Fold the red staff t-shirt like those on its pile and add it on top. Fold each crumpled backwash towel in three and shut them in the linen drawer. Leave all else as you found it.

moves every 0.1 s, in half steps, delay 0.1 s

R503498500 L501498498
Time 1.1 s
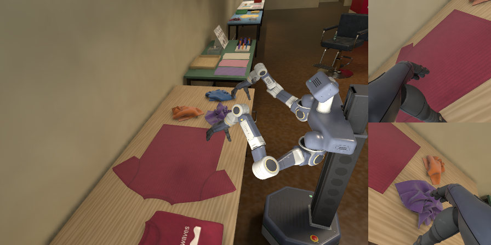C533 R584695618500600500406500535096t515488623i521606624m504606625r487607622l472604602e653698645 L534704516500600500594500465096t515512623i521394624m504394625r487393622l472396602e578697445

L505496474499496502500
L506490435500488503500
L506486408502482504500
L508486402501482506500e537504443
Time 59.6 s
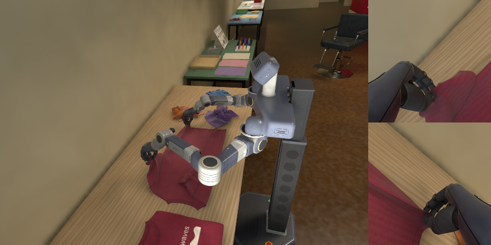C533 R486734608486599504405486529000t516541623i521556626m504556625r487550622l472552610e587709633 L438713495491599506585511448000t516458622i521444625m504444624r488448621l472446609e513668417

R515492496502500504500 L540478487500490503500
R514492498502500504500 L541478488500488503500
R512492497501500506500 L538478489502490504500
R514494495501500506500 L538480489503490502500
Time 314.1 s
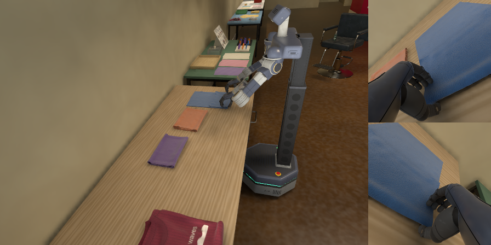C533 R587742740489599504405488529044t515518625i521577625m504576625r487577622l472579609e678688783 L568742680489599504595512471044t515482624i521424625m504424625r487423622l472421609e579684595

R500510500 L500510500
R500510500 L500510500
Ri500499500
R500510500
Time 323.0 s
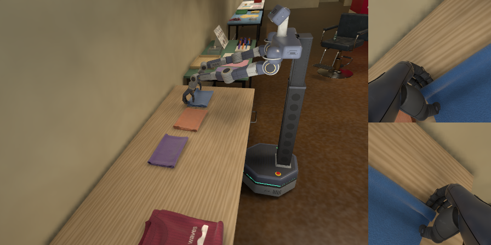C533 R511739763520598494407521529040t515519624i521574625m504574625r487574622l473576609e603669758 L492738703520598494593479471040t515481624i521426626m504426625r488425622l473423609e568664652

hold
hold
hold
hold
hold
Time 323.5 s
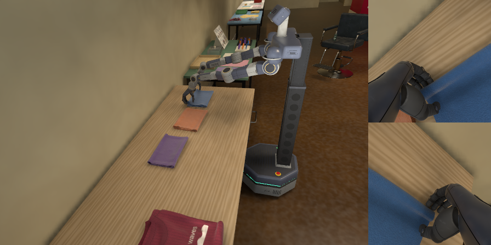C533 R510739764520598494407521529040t515519624i521574625m504574625r487575622l473576609e602668756 L492738703520598494593479471040t515480624i521426626m504426625r488425622l473423609e569664653

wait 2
R504478498502500504500 L505478496501500506500
R501458498504500511500 L504458498503500512500
R503452500505500514500e523492542 L504452495505500514500
R507452498503500512500e521490538 L505454496505500514500
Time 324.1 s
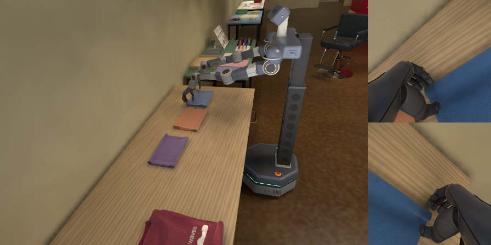C533 R510735764516599495406516530040t515519624i521574625m504574625r487575622l473576609e605668761 L492734703515599495594484471039t515480624i521426626m504426625r488425622l473423609e566665644

R521452498503500512500e534496548 L520454490503500512500e487488440
R539456494505500514500 L538454483503500512500
R552454491504500515500 L547452477505500514500
R556452489504500515500 L552450477506502515500
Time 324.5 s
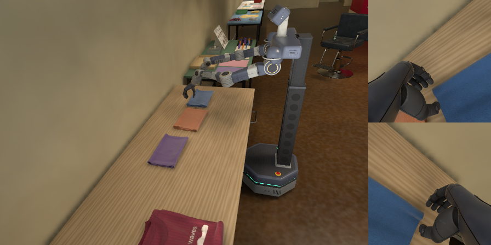C533 R513725764505600499405505530040t515520624i521574625m504574625r487575622l473576609e613667773 L495725701505600498596495471039t515480624i521426626m504426625r488425622l473423609e562663629

R556450489505498514500 L552450477505502514500
R554452491505498514500e550500537 L550452477505500514500
R553452492502500514500e551498533 L548452476505500514500e504490448
R554452491502500514500 L550452477505500514500e507488450
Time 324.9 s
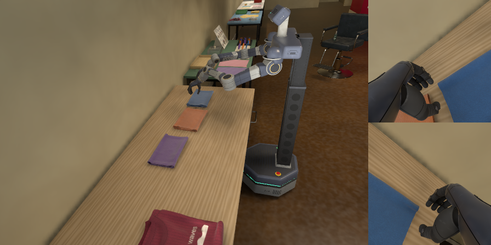C533 R525714762493600503405493529040t515520624i521574625m504574625r487575622l473576609e627669783 L505714696493600503595507471039t515480624i521426626m504426625r488425622l473423609e563662613

R566458489505500514500 L560456473504500515500e510494453
R578466486506500515500 L574466468504500515500e515504449
R586468484505500516500 L579470464505500516500e519508447
R588470483505500516500 L580470462505500516500e520508453
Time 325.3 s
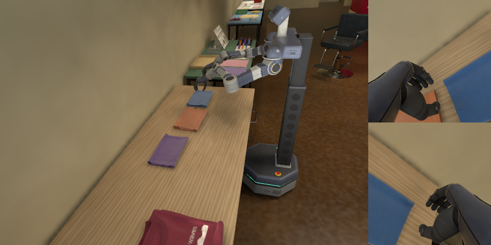C533 R538705760482598506406481529040t515520624i521574625m504574625r487575622l473576609e640671789 L518705690481598506594520472039t515480624i521426626m504426625r488425622l473423609e565661601

R586472484505500516500 L582470464504500515500e520508460
R584472485505498516500 L578474466504502515500e520508463
R556480489503498510500 L552482477502500511500
R521494496 L520494490500500503500
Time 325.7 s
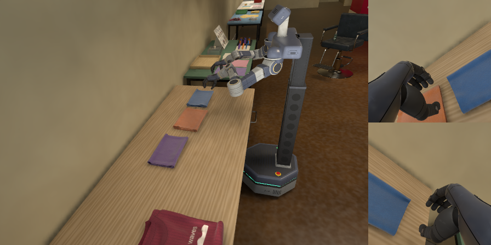C533 R557698757468594510410467528040t515520624i521574625m504574625r487575622l473576609e659676791 L535698683469594511590533472039t515480624i521426626m504426625r488425622l473423609e570663591

hold
L497502500
hold
hold
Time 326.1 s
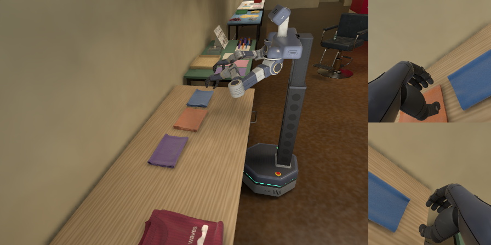C533 R559698756467594510410466528040t515520624i521574625m504574625r487575622l473576609e661677791 L537697682468594511590534472039t515480624i521426626m504426625r488425622l473423609e571663590

hold
hold
hold
hold
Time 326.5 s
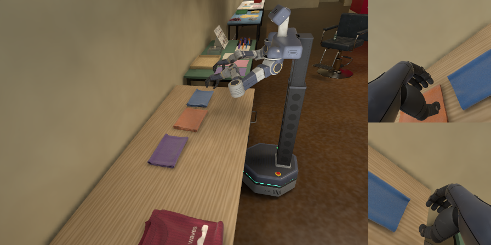C533 R559697756467594510410466528040t515520624i521574625m504574625r487575622l473576609e661676791 L537697682467594511590534472039t515480624i521426626m504426625r488425622l473423609e571663590

B497501500
B490502500
B481504500
B472506500
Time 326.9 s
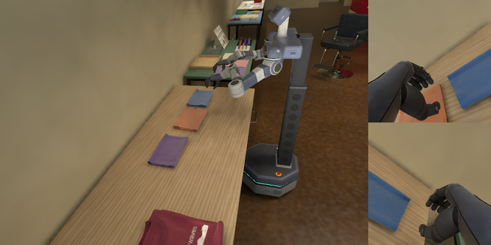C533 R560698756468594510410466528040t515520624i521574625m504574625r487575622l473576609e662676790 L538698681468594511590534472039t515480624i521426626m504426625r488425622l473423609e572663589

R509494494 L509494494 B464508499
B457510499
B451511499
B445512500
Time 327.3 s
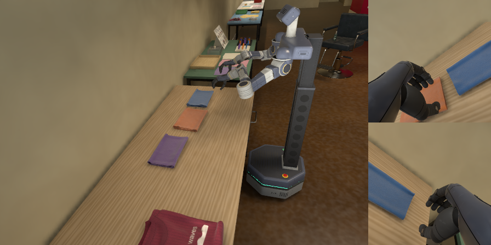C533 R575697748467594510410466528040t515520624i521574625m504574625r487575622l473576609e676676783 L553697673467594511590534472039t515480624i521426626m504426625r488425622l473423609e586663581

B441513500
B437514499
B434514499
B433514499
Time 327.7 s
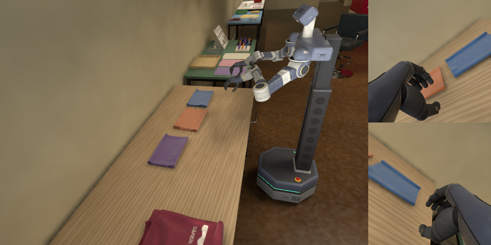C533 R597698735468594510410466528040t515520624i521574625m504574625r487575622l473576609e699676770 L575697661468594511590534472039t515480624i521426626m504426625r488425622l473423609e609663569

B433515499
B434515499
B436514500
B439513500
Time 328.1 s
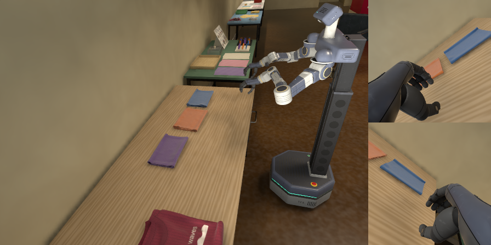C533 R624697720467594510410466528040t515520624i521574625m504574625r487575622l473576609e726676755 L602697646468594511590534472039t515480624i521426626m504426625r488425622l473423609e635663554

B443513499
B448512499
B454510499
B461508500
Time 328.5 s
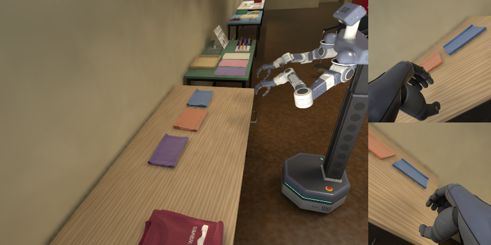C533 R647697707467594510410466528040t515520624i521574625m504574625r487575622l473576609e749676742 L625697633467594511590534472039t515480624i521426626m504426625r488425622l473423609e657663541

B469507500
B477505500
B486503500
B494501500
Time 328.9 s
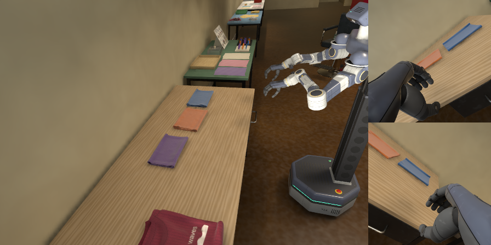C533 R660697700467594510410466528040t515520624i521574625m504574625r487575622l473576609e761676735 L637697626467594511589534472039t515480624i521426626m504426625r488425622l473423609e670663534

hold
hold
hold
hold
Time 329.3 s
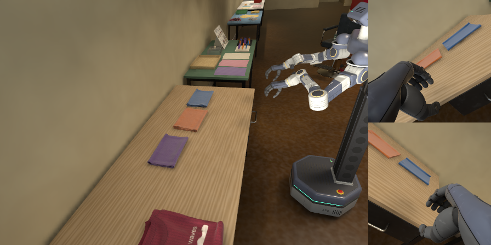C533 R660698700468594510410466528040t515520624i521574625m504574625r487575622l473576609e763676734 L638697626468594511590534471039t515480624i521426626m504426625r488425622l473423609e671663533

hold
hold
hold
hold
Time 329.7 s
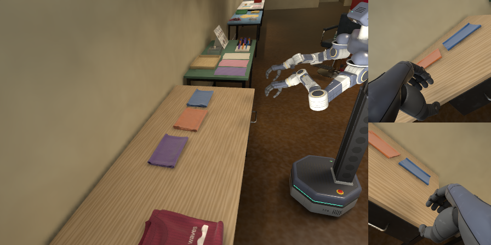C533 R661697700468594510410466528040t515520624i521574625m504574625r487575622l473576609e763676734 L639697625468594511590534472039t515480624i521426626m504426625r488425622l473423609e671663533

R501502498 L501502498
R503510500e498512499 L504510498e500512500
R503522500e499524502 L504522498e499526502
R503536500e497536500 L503536500e499538502
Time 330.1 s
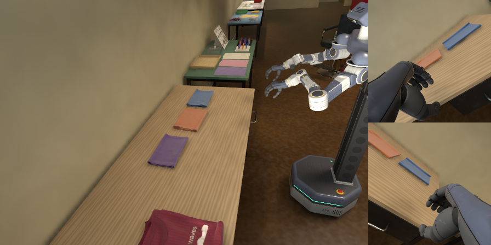C533 R661699700468594510410466528040t515520624i521574625m504574625r487575622l473576609e763678734 L639698625468594511590534472039t515480624i521426626m504426625r488425622l473423609e671664533

R501546498e500546497 L500546500e500544500
R501552498e501550496 L500552500e503548500
R501546498e501544498 L501546498e503546500
R503538500e500540500 L502540497e500540500
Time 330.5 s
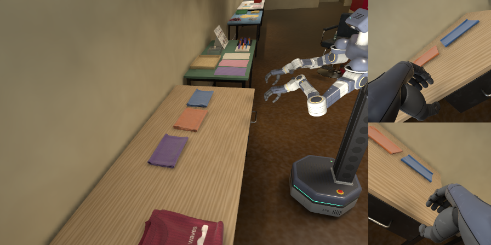C533 R661709700468594510410466528040t515520624i521574625m504574625r487575622l473576609e763687733 L638708625468594511590534471039t515480624i521426626m504426625r488425622l473423609e672674533

R503538500e497540500 L504538498e500540500
R503538500e497540500 L503538500e499540502
R501538498e497540500 L500538500e499540502
R501540498e497540500 L501540498e500540500
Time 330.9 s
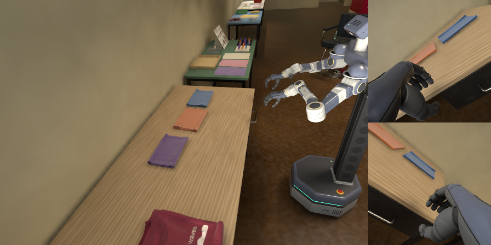C533 R661718700468594510410466528040t515520624i521574625m504574625r487575622l473576609e764696733 L639717625468594511590534471039t515480624i521426626m504426625r488425622l473423609e672683533

R501540498e497540500 L503540500e500542500
R503536500e497540500 L503536500e499540502
R503538500e497540500 L501538498e500540500
R501536498e497538500 L501536498e500540500
